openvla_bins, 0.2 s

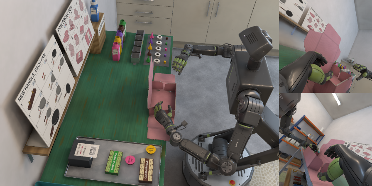R 262 -140 1910, -36 93 -10, -23 -19 -95, 63, tips 15 8 124, 21 86 126, 4 86 125, -12 87 122, -27 89 109. L 152 78 1701, 18 -56 81, 83 52 18, 32, tips 26 -30 123, 21 -77 125, 4 -77 125, -12 -79 121, -28 -80 109. Base. Camera 2160, 2 -69 -72

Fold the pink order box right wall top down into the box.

137 130 144 110 135 147 169 128 128 128 128 128 128 128 128 128 128 128 128 128 128 128 128 128 128 128 128 128 120 128 128 128 128 128 128 128 128 128 128 128 128 128 128 128 128 128 128
